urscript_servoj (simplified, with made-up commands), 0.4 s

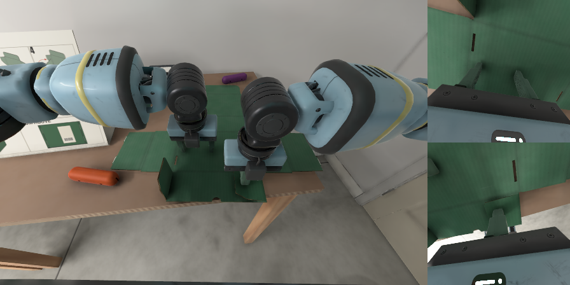R joints 127 28 -90 119 94 -90 91, 405 -74 22, 0 0 -100, 1 -100 0, 0. L joints 130 22 -96 104 86 -84 82, 508 53 16, 18 0 -98, 0 -100 0, 70. Torso joints 332. Base. Camera 214 1 370, 66 1 -75, 1 -100 0
right: servoj([2.2117, 0.4870, -1.5734, 2.0820, 1.6492, -1.5674, 1.5895])
right: rq_move(255)
left: servoj([2.2643, 0.3885, -1.6798, 1.8076, 1.4987, -1.4577, 1.4273])
left: rq_move(92)
set_torso([0.332])
set_base([0.000, 0.000, 0.0000])

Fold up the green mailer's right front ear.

right: servoj([2.2477, 0.5407, -1.5313, 2.0968, 1.7074, -1.6043, 1.5551])
right: rq_move(254)
left: servoj([2.2416, 0.3858, -1.6964, 1.8027, 1.4817, -1.4371, 1.4277])
set_base([0.000, 0.000, 0.0001])
